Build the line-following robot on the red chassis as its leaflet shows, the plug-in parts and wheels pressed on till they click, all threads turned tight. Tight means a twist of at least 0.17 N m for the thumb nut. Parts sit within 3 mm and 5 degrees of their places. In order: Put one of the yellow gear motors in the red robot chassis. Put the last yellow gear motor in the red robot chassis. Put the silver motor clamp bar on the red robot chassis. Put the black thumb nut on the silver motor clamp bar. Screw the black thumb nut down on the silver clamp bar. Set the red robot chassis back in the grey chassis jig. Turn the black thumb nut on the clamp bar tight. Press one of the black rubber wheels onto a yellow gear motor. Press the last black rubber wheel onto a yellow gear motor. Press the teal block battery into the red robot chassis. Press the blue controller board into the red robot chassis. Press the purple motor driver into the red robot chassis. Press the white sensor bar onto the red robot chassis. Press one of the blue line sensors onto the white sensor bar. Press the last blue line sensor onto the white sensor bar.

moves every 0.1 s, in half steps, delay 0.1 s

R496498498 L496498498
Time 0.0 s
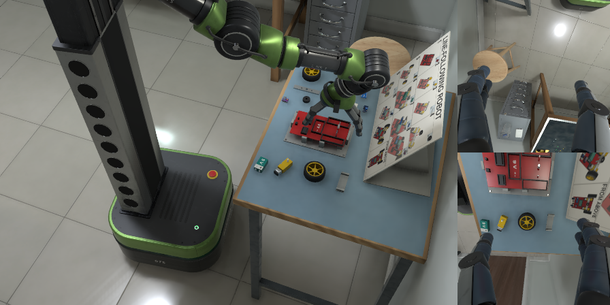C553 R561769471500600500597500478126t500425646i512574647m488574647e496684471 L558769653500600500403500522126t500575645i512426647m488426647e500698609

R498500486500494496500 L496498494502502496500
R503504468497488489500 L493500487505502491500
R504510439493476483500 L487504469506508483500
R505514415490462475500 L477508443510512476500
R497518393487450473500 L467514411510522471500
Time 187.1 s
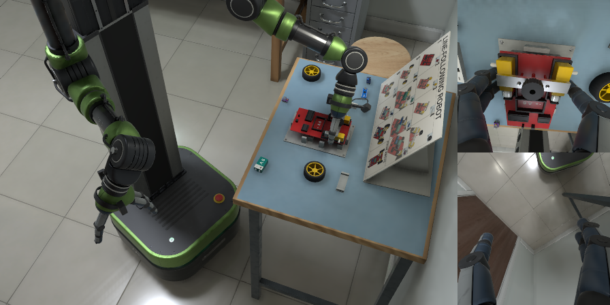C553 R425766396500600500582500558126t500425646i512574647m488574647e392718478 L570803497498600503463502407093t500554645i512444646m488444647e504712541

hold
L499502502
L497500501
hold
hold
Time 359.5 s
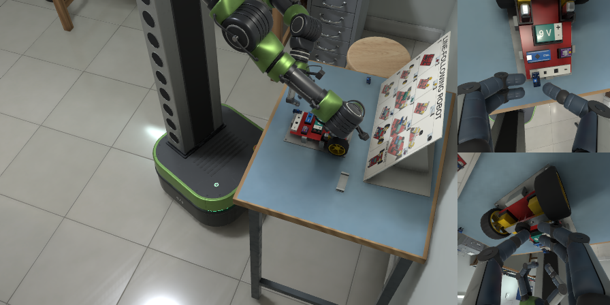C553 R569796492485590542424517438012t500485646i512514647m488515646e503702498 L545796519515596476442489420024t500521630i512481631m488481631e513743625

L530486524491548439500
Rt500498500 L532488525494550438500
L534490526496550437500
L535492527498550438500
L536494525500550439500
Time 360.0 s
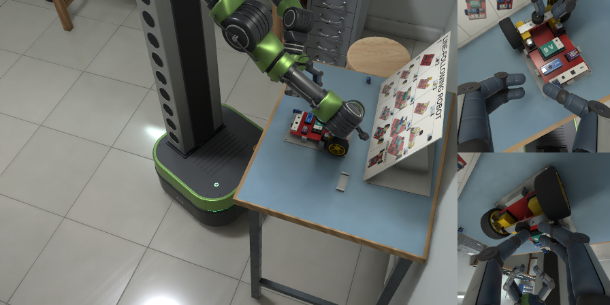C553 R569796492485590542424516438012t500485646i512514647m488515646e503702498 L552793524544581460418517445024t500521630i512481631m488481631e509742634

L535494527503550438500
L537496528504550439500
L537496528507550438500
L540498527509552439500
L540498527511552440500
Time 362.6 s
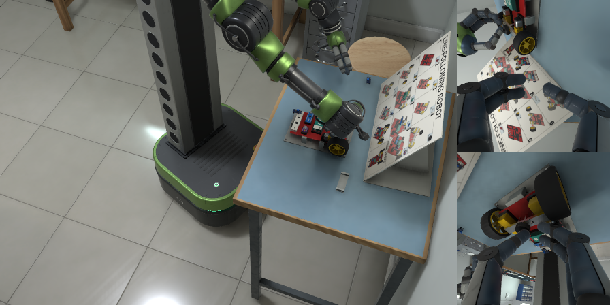C553 R569796492485590542424516438012t500485646i512514647m488515646e503702498 L585791544524549416531578554024t500521630i512481631m488481631e497740633

L540502523542556461500
L540502523542556463500
L540502523543556464500
L538502522544556467500
L537502519546556467500
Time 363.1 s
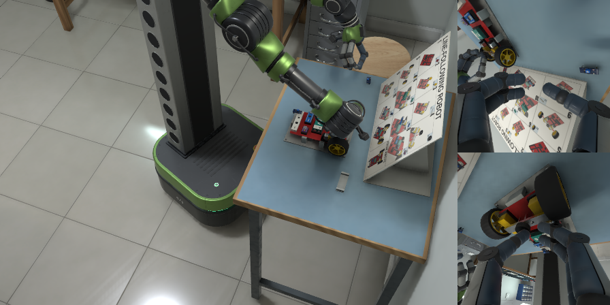C553 R569796492485590542424516438012t500485646i512514647m488515646e503702498 L593793549507569428570548553024t500521630i512481631m488481631e503742627

L537504519549556471500
L537506519550556472500
L536508517550556474500
Rt500498500 L535510516550556476500
L532512516551556479500
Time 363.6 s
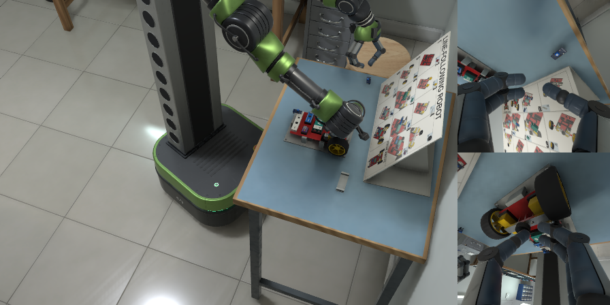C553 R569796492485590542424516438012t500485646i512514647m488515646e503702498 L601795554499589455594516529024t500521630i512481631m488481631e512743622

L533514515552556482500
Rt500498501 L529518513553556485500
L522520509548550489500
L513522505539542493500
L507526504527528496500
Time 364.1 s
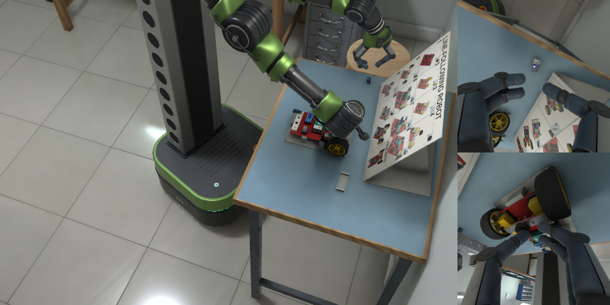C553 R569796492485590542424516438012t500485645i512514647m488515646e503703498 L607799557498600491600501493024t500521630i512481631m488481631e520743616

L501530503514518498500
Rt500499502 L499522502
hold
L500504500
hold
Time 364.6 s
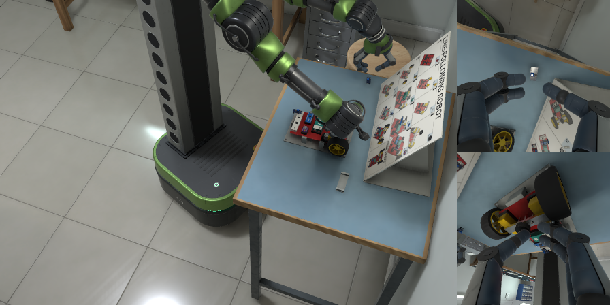C553 R569796492485590542424516438012t500485646i512514647m488515646e503702498 L608803558499600500598501482024t500521630i512481631m488481631e523743614

hold
Rt500498501
L498504499t500499500i500501500m500501500
L498512499502500501500t500496498i500503499m500503499
L499524497501502503500t500499500i500501500m500501500
L500536496502504505500t500496498i500503499m500503499
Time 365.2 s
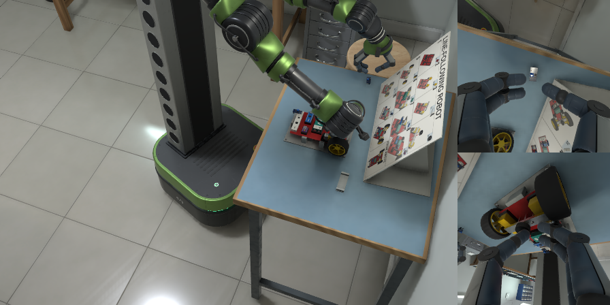C553 R569796492485590542424516438012t500485646i512514647m488515646e503702498 L608804558498600500598502482020t500519629i512482630m488482630e523743614

Rt500498501 L499542497t500499500i500501500m500501500
L499544497t500496499i500503499m500503499
L498538499t500501501i500500501m500500501
L500530500
L499520502
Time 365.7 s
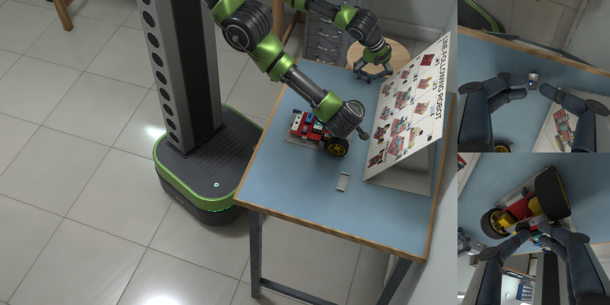C553 R569796492485590542424516438012t500485646i512514647m488515646e503702498 L608813557496600501598504481016t500517628i512484630m488484630e525743612

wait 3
Rt500497501
hold
L498498499
L496498498
Rt500498501
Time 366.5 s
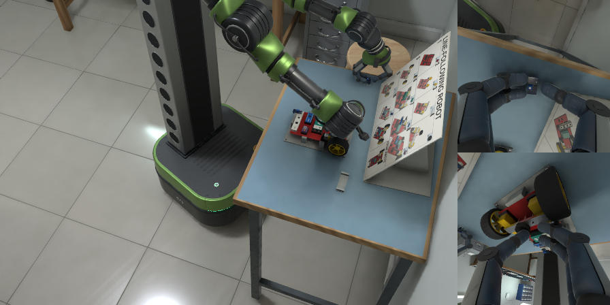C553 R569796492485590542424516438013t500485646i512514647m488515646e503702498 L608815557496600501598504481018t500518629i512483631m488483631e525742612

L496498500
hold
hold
hold
Lt500496501i500505500m500505500
hold
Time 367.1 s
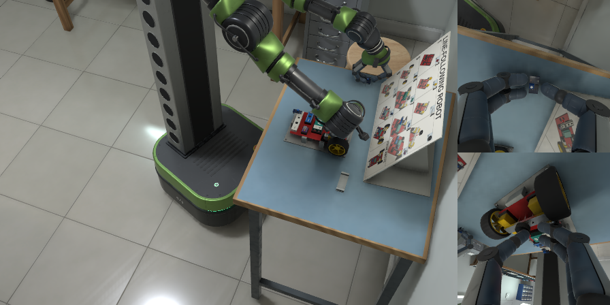C553 R569796492485590542424516438013t500485646i512514647m488515646e503702498 L607815557496600501598504481018t500518629i512483631m488483631e525743612

Lt500495500i500506499m500506499
Lt500495500i500506500m500506500
Lt500499500i500502500m500503500
Lt500497498i500502499m500502499
Li500502498m500502498
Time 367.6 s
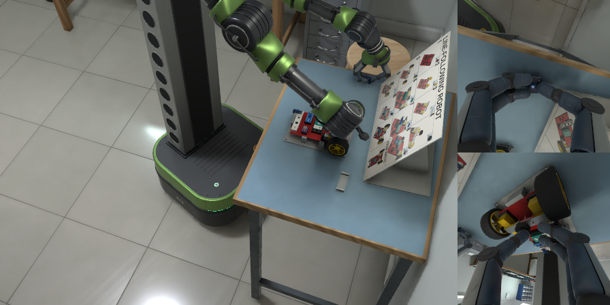C553 R569796492485590542424516438013t500485646i512514647m488515646e503702498 L607814557496600501598504481008t500514630i512489631m488489631e525743612

Rt500499501 Lt500495497i500503498m500503498
hold
Lt500497499
hold
Lt500496498i500503499m500503499
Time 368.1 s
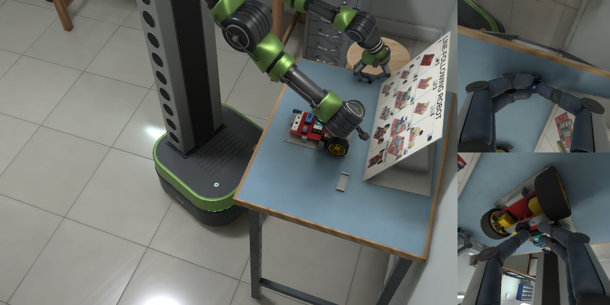C553 R569796492485590542424516438012t500485646i512514647m488515646e503702498 L607814557496600501598504481005t500512629i512490630m488490630e525743612

hold
hold
L499500502t500494497i500504498m500504498
L499498502
L500496500
L498494499t500493496i500505498m500505498
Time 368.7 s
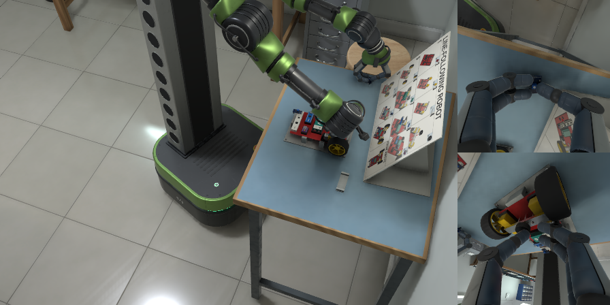C553 R569796492485590542424516438012t500485646i512514647m488515646e503702498 L608814557496600501598504481004t500512629i512491630m488491630e525743612

L498492499
hold
Lt500492495
hold
L500498500
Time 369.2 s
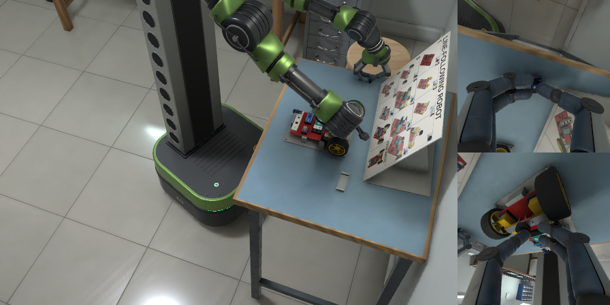C553 R569796492485590542424516438012t500485646i512514647m488515646e503702498 L607813557496600501598504481004t500512629i512491630m488491630e525743612

hold
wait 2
Rt500498500 L497482501497498501500
L497466501495496502500
L492458498483486507500
L488460494469474511500
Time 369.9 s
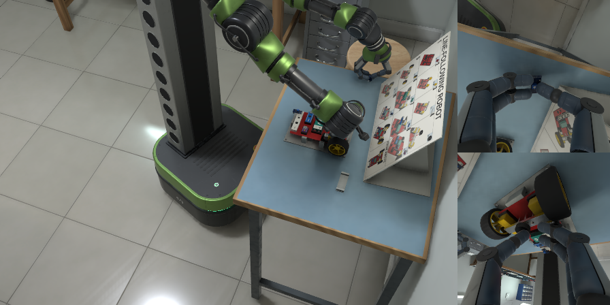C553 R569796492485590542424516438013t500485645i512514647m488515646e503703498 L607810557496600499598504482004t500512629i512491630m488491630e524743613

Rt500499501 L477466488458462517500
L470470484454456519500
Rt500499502 L464474479451452522500
L463478476450452524500
L461482475450450526500
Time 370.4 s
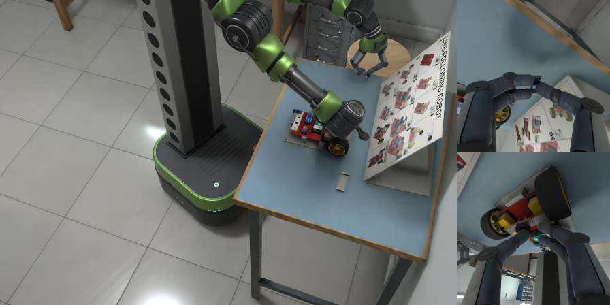C553 R569796492485590542424516438012t500485645i512514647m488515646e503703498 L602804553489594467599515508004t500512629i512491630m488491630e519743617

L461484475451450529500
L459486474453450530500
L459488474452450532500
L458490476454450533500
L458492476456450533500
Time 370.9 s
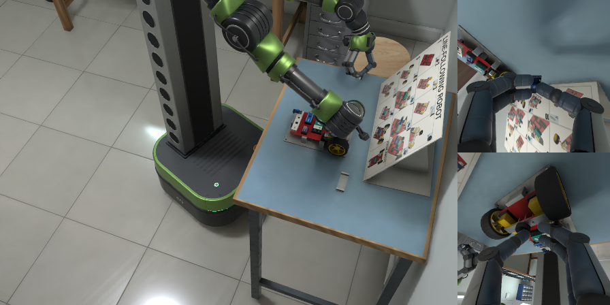C553 R569796492485590542424516438012t500485646i512514647m488515646e503702498 L594800547490573433585541532004t500512629i512491630m488491630e511743622

L459492474458450534500
L459494474458450537500t500491494i500504499
L459494474459450540500
L459494474461450541500
L457494474463450542500
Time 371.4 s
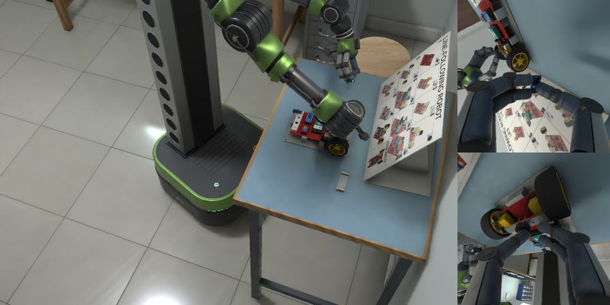C553 R569796492485590542424516438012t500485646i512514647m488515646e503702498 L586798541504548412556571542004t500512629i512491630m488491630e503742627

L459494474465450543500
L459494474466450543500
L459494474467452546500
Rt500499500 L459494474469452547500
L459496474470452545500
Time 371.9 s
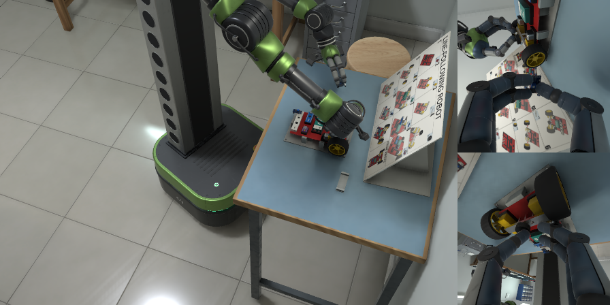C553 R569796492485590542424516438012t500485646i512514647m488515646e503702498 L578796535525529408516593534004t500512629i512490630m488490630e498741634

L459496474474454547500
L463496476475458544500
L472496484484470532500
Rt500499501
L495498497
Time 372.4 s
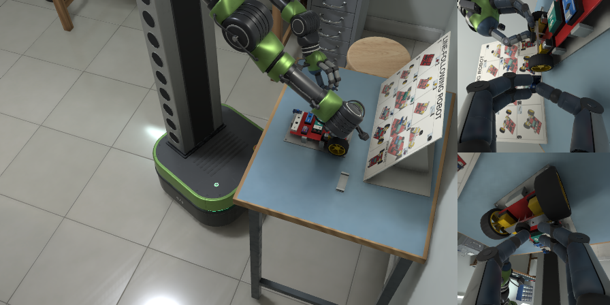C553 R569796492485590542424516438013t500485645i512514647m488515646e503702498 L572796530544524413481597517004t500512629i512490630m488490630e499740640

hold
hold
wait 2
L488498492493486514500
L477496484486472531500
L467496476483462543500
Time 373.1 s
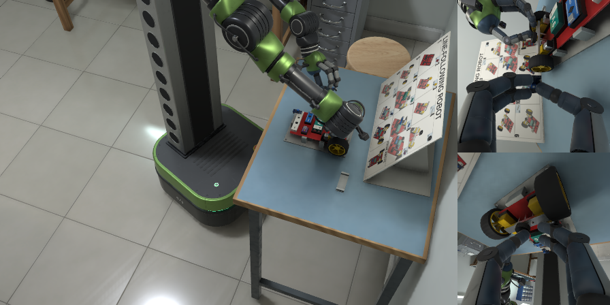C553 R569796492485590542424516438012t500485645i512514647m488515646e503702498 L571796530546524414477596515004t500512629i512490630m488490630e499740640

L464494475482460547500
L463494472483458550500
L461494471484456553500
L461496471485456555500
L461496471487456556500
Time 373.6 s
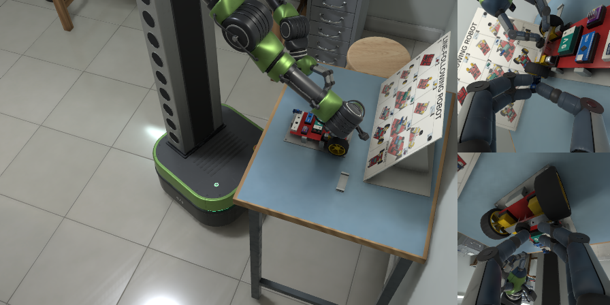C553 R569796492485590542423516438012t500485645i512514647m488515646e503702498 L565795524560531427446584492004t500512629i512490630m488490630e505740642

L461494471488456559500
L459494470489456560500
L459496470491456561500
Rt500500501 L462496469494456560500
L462496469496458561500
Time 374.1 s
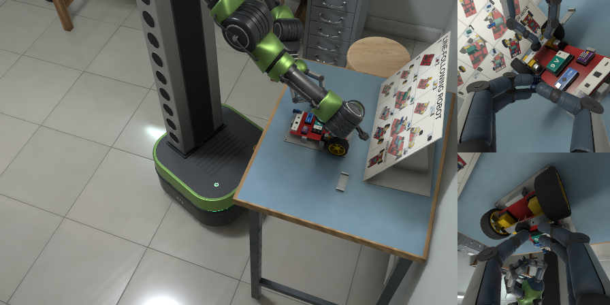C553 R569796492485590542424516438012t500485645i512514647m488515646e503702498 L557794518564552444424554464004t500511629i512490630m488490630e510741638

L462496469497458562500
L462498469497458562500
L462498469499458563500
L463500467501460564500
L462502469503462564500
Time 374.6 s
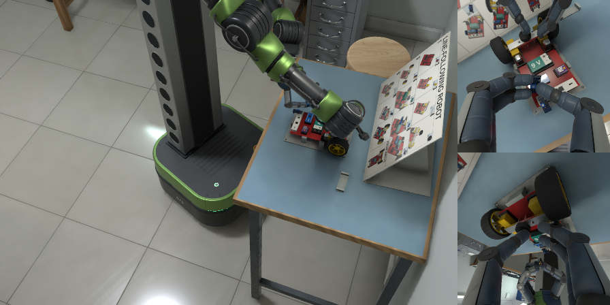C553 R569796492485590542424516438012t500485646i512514647m488515646e503702498 L549795512551576460424518438004t500511629i512490631m488490630e513743629

L463504467506462564500
L465504468507462564500
L466510469510462564500i500506497
L467514472510464564500
Rt500499501 L475518478511470557500
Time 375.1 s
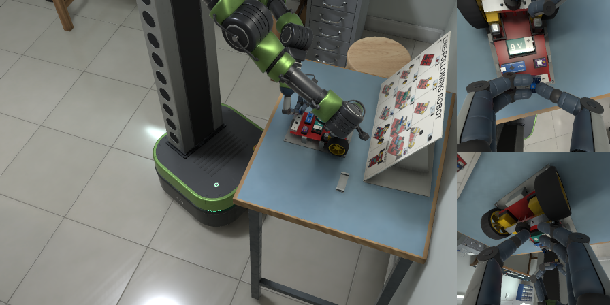C553 R569796492485590542424516438012t500485646i512514647m488515646e503702498 L541796506519594473443489419004t500511629i512490631m488490630e516743618

L483522485509476548500
L491530491507484530500
L495534497504490518500
L497526501
L499514502
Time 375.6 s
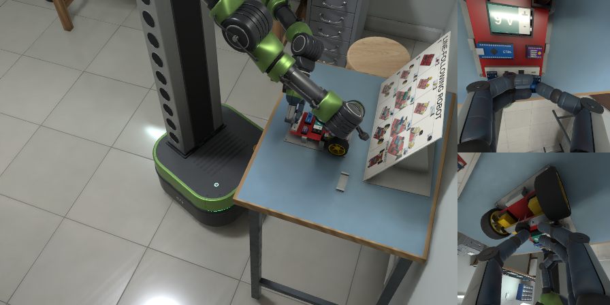C553 R569796492485590542424517438012t500485646i512514647m488515646e503702498 L537802502493598480462479410004t500511629i512490631m488490630e519743611

hold
hold
Rt500499500
hold
L498500499504500497500
L496502498510498494500
